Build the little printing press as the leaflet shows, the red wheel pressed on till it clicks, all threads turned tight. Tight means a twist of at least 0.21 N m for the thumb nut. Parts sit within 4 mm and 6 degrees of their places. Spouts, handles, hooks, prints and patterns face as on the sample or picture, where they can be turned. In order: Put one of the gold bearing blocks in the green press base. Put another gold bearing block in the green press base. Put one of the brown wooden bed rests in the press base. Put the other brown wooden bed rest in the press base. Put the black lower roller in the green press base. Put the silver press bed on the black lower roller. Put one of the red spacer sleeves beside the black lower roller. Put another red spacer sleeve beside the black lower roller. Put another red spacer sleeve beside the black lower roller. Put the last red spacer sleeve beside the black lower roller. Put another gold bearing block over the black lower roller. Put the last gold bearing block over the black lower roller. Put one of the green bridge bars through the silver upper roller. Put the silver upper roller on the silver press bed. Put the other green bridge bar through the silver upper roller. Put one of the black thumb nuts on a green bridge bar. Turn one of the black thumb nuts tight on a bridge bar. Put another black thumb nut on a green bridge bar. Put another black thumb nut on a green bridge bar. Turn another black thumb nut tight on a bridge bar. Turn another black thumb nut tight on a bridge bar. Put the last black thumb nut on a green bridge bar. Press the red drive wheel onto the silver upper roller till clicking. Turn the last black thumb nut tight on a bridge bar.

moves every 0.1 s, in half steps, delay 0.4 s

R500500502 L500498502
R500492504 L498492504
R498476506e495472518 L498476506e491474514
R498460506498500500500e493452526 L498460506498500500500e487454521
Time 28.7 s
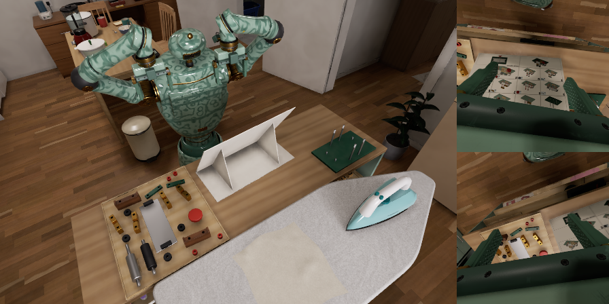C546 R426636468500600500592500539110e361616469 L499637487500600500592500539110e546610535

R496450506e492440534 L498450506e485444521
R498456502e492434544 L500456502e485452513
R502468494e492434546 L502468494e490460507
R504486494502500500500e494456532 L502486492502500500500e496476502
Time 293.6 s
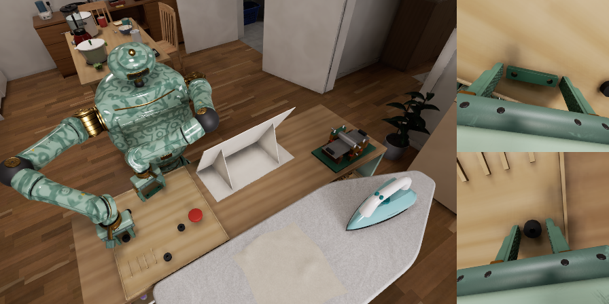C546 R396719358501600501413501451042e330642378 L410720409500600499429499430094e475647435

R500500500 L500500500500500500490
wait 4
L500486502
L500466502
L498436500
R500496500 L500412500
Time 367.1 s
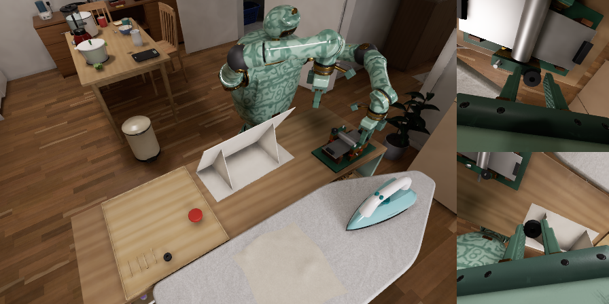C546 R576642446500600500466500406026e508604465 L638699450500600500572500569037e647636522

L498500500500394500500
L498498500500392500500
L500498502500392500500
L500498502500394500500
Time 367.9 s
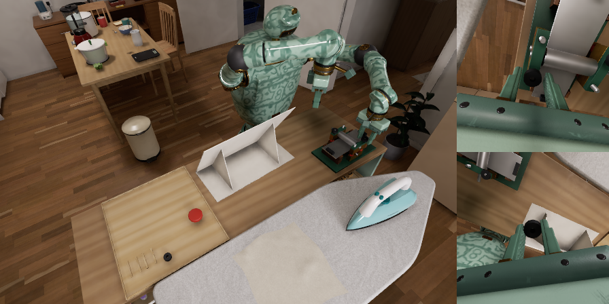C546 R576642446500600500466500406026e508604465 L638699449500600500441500580037e647637522

L498498502500392500500
L500498502500394500500
L500500500500394500500
L500500500500394500500
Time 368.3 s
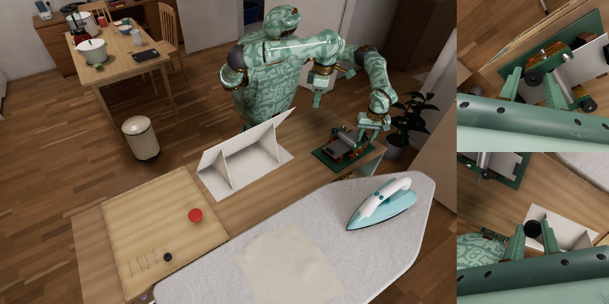C546 R576642446500600500466500406026e508604465 L638699449500600500401500515037e647638521

L498498502500392500500
L500498502500392500500
L500498502500394500500
L500498500502392500500
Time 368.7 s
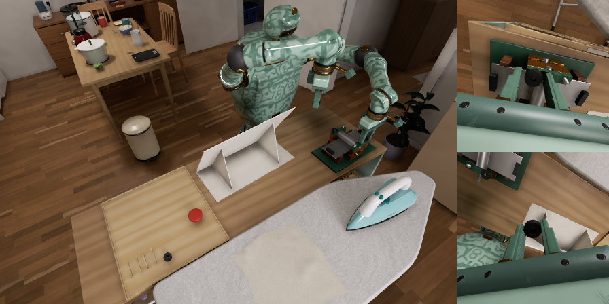C546 R576642446500600500466500406026e508604465 L638699450500600500419500441037e648639522

L498500500502394500500
L498500502500392500500
L498500502500394500500
L500498502500392500500
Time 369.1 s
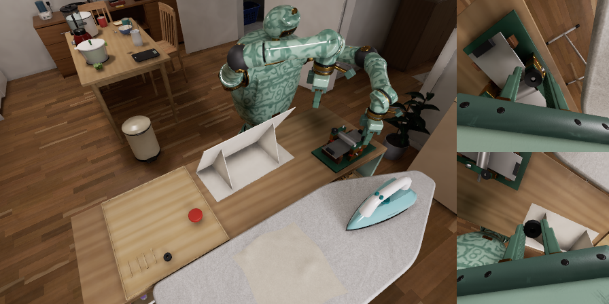C546 R576642446500600500466500406026e508604465 L638699450500600500486500401037e648639522

L500498502500392500500
L500498500500394500500
L500498500500400500500e504514502
L498500502500422500500
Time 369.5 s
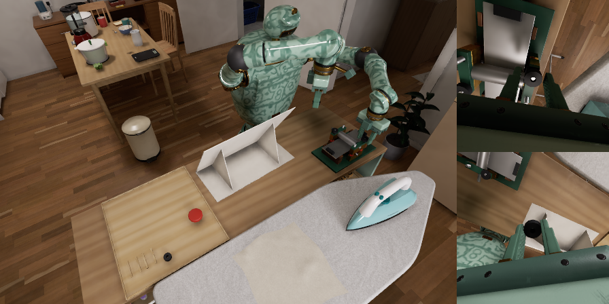C546 R576642446500600500466500406026e508604465 L638699449500600500560500420037e648641522

L500500502500452500463
L500498500500486500500
L500498500500520500500
L500498500500560500500
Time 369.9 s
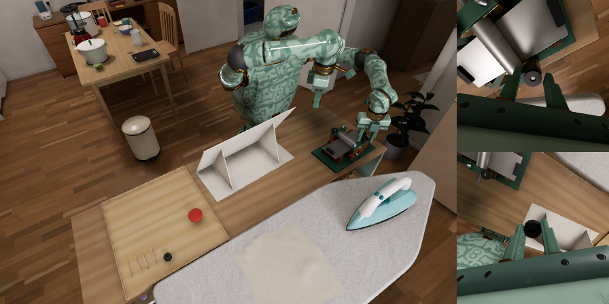C546 R576642446500600500466500406026e508604465 L638699449500600500599500485037e649642522

L500498500500590500500
L500498500500602500500
L498498500500606500500
L498498500498608500500
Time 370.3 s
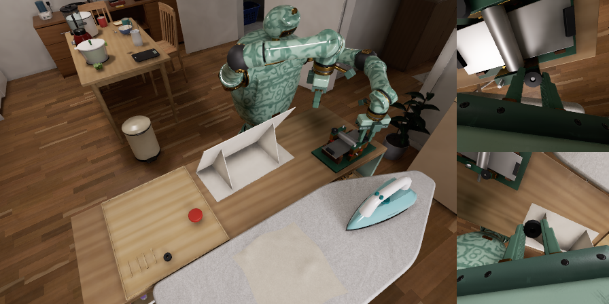C546 R576642446500600500466500406026e508604465 L638699449500600500600500499026e649643521

L498498500500606500500
L498498502500608500500
L498498502498606500500
L498498502500606500500
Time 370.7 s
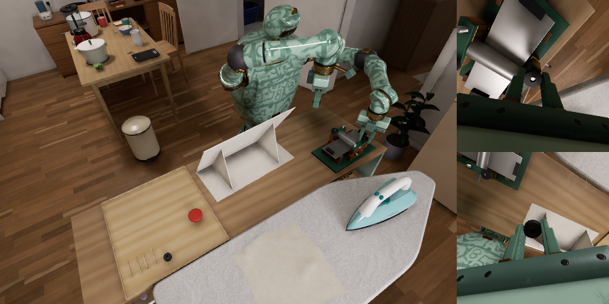C546 R576642446500600500466500406026e508604465 L638699449500600500575500434026e648642521

L498498502500608500500
L498498502498608500500
L498498502500608500500
L498498502500606500500
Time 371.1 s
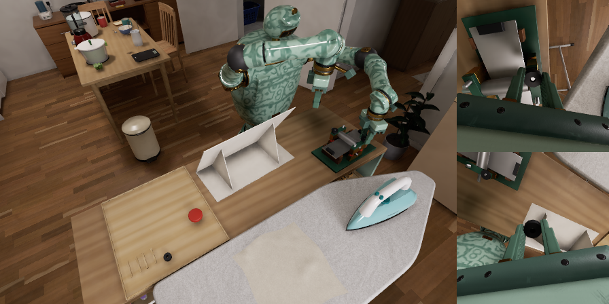C546 R576642446500600500466500406026e508604465 L638699449500600500506500400026e648640521

L498498502498608500500
L500498502500606500500
L500498502500608500500
L500498502500608500500
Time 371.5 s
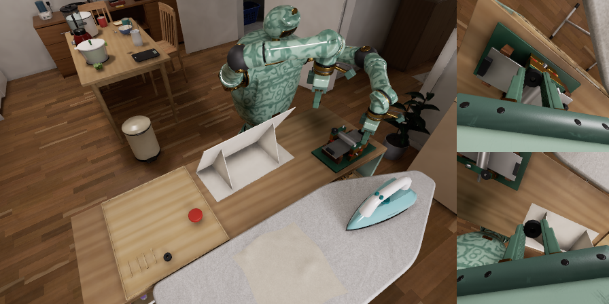C546 R576642446500600500466500406026e508604465 L638699449500600501434501425026e648639521

L500498502500606500500
L500498502500606500500
L500498502500608500500
L500498502500608500500
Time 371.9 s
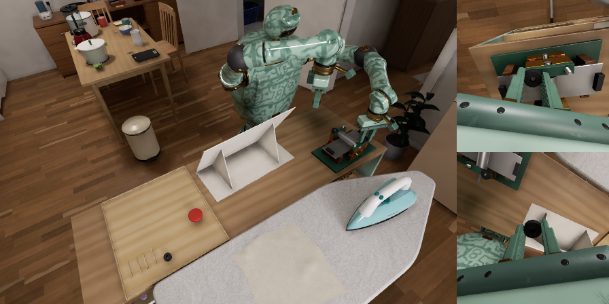C546 R576642446500600500466500406026e508604465 L638699449501600500400501495026e647638521

L500498502500606500500
L500498502500608500500
L500498502500608500500
L500498502500608500500
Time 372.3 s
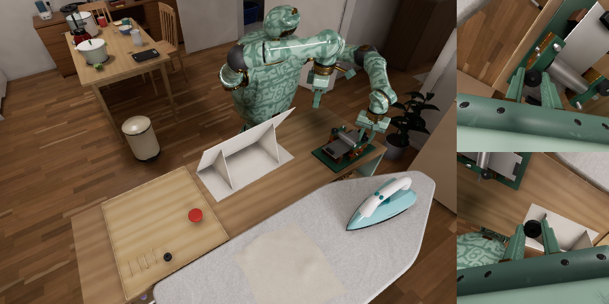C546 R576642446500600500466500406026e508604465 L638699449501600500433501574026e647637521

L500498502500608500500
L500498502500606500500
L500496502500604500500
L500496500500580500500
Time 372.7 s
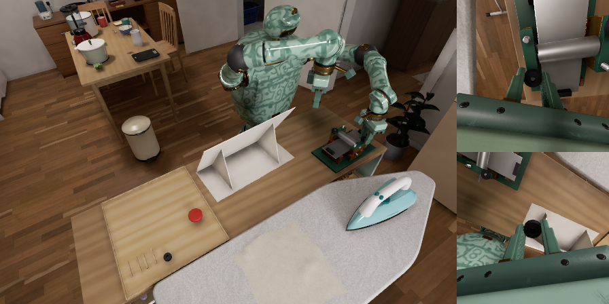C546 R576642446500600500466500406026e508604465 L638699449501600500494500600026e647637522

L500496500500552500500
L500496500500524500500
L500496500500508500500
hold
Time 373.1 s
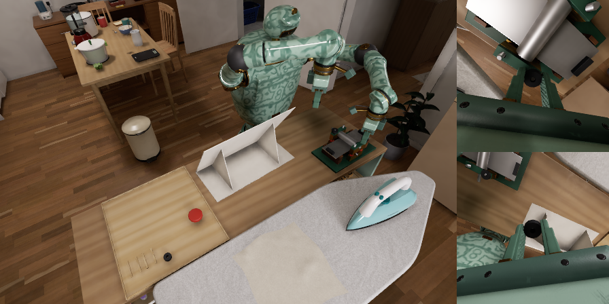C546 R576642446500600500466500406026e508604465 L638699449500600500566500575026e647637522

hold
L500496500500488500511
L500496500500470500500
L500498502500436500500
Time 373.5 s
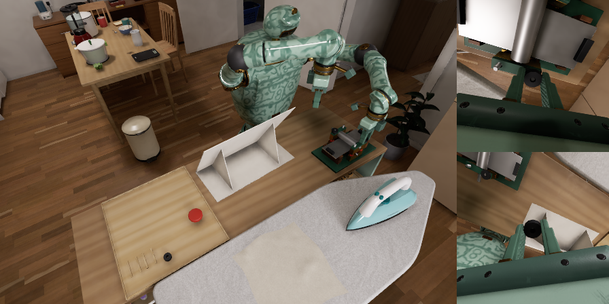C546 R576642446500600500466500406026e508604465 L638699449500600500582500557026e647637522

L500500502500404500500
L500500502500388500500
L498498502502388500500
L498498502502388500500
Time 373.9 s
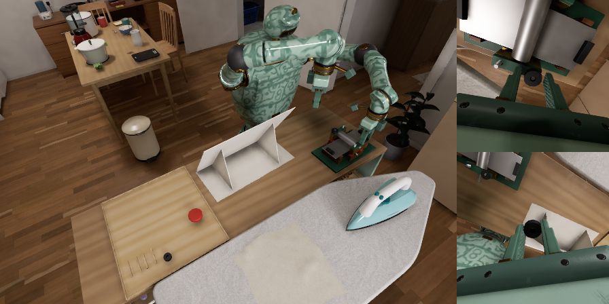C546 R576642446500600500466500406026e508604465 L638699449500600500573500568037e647637522

L500498500500388500500
L500498500500388500500
L500500502500388500500
L498500502500388500500
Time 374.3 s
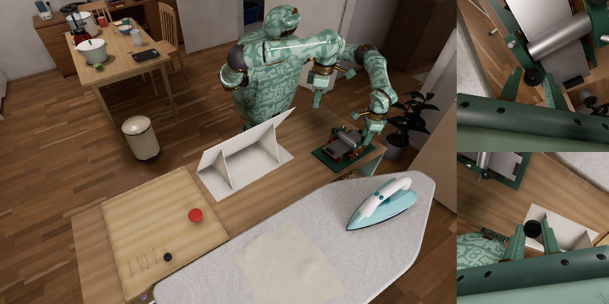C546 R576642446500600500466500406026e508604465 L638699449500600500512500599037e647637522

L500498502500388500500
L500498502500388500500
L500500500500384500500
L498500500502386500500
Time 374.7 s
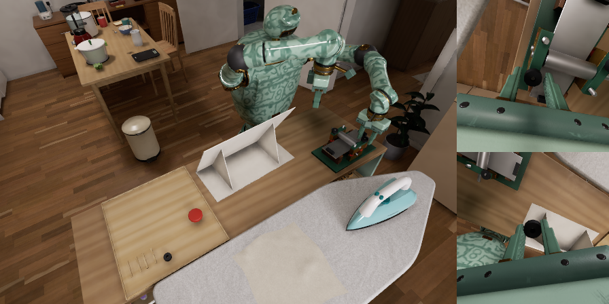C546 R576642446500600500466500406026e508604465 L638699449500600500434500576037e647637521

L498498502502386500500
L500498502500388500500
L500498502500388500500
L498498500500388500500
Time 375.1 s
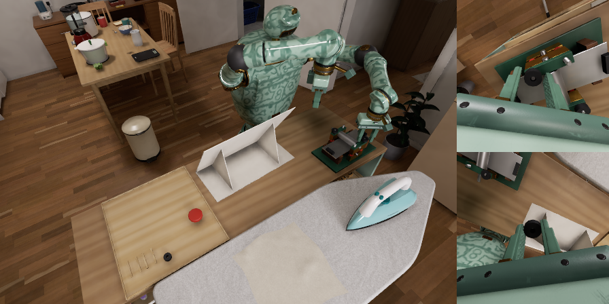C546 R576642446500600500466500406026e508604465 L638699449500600500400500503037e647638522

L498498500500388500500
L500500502500386500500
L500500502502388500500
L500498502502386500500
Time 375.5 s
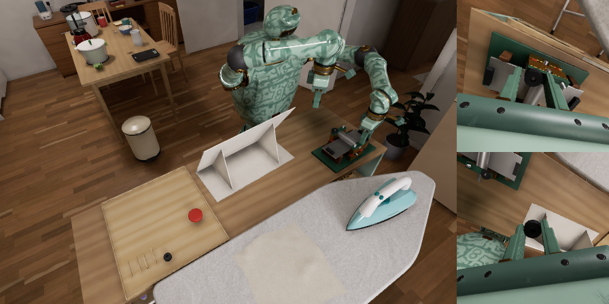C546 R576642446500600500466500406026e508604465 L638699450499600500431500428037e648639522

L500498500500386500500
L500498500500388500500
L500500502500392500500
L498500502500418500500
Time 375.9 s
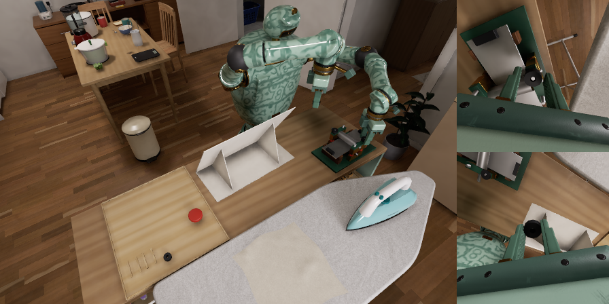C546 R576642446500600500466500406026e508604465 L638699449500600500507500400037e648640522

L498500502500448500463
L500500500500486500500
L500500502500520500500
L500500502500562500500
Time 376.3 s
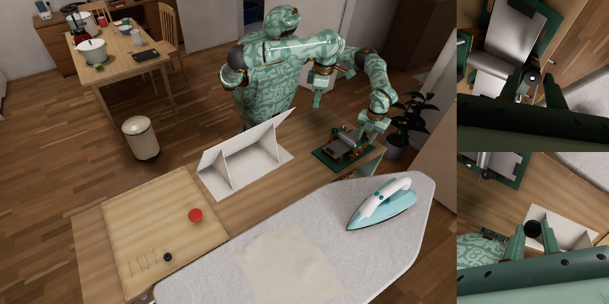C546 R576642446500600500466500406026e508604465 L638699449500600500577500436037e649641522

L500500502500594500500
L500500502500610500500
L500500502500612500500
L500500502500614500500
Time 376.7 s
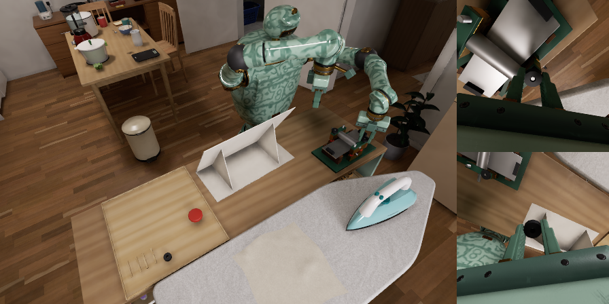C546 R576642446500600500466500406026e508604465 L638699449500600499586500449026e649641522

L500500502500612500500
L500500502498614500500
L500500502498612500500
L500500502498614500500
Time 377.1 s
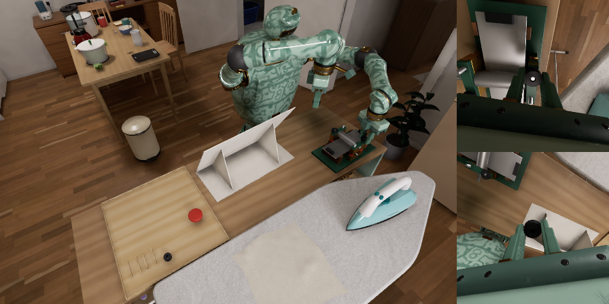C546 R576642446500600500466500406026e508604465 L638699449500600500528500404026e648640522

L500500500500612500500
L500498500500612500500
L500498500498614500500
L500498502498614500500
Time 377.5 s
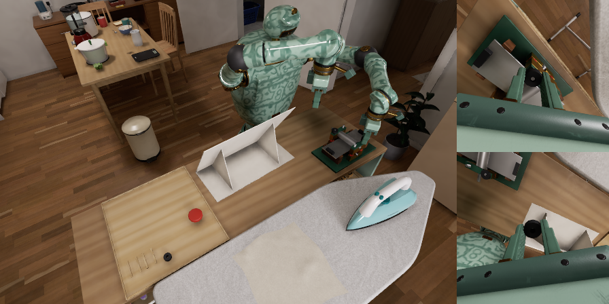C546 R576642446500600500466500406026e508604465 L638699449500600500448500415026e648639521

L500498502498614500500
L500498502500612500500
L500498500500614500500
L500498500498614500500
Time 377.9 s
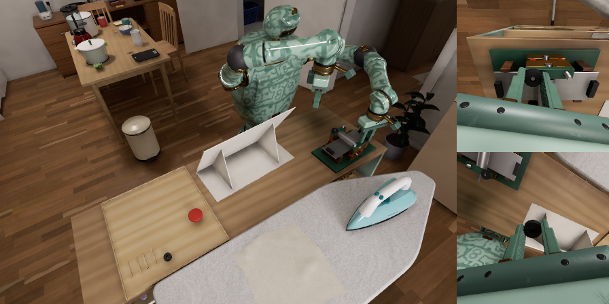C546 R576642446500600500466500406026e508604465 L638699449500600501402500480026e647638521

L500498500498612500500
L500498500498614500500
L498498500498614500500
L498498500498612500500
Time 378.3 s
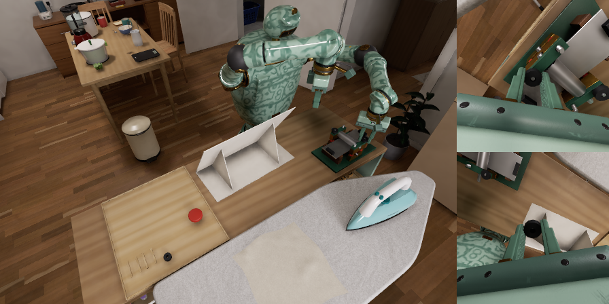C546 R576642446500600500466500406026e508604465 L638699450500600500420500560025e647638521

L498498502498614500500
L498498502498614500500
L498498502498608500500
L498498502500582500500
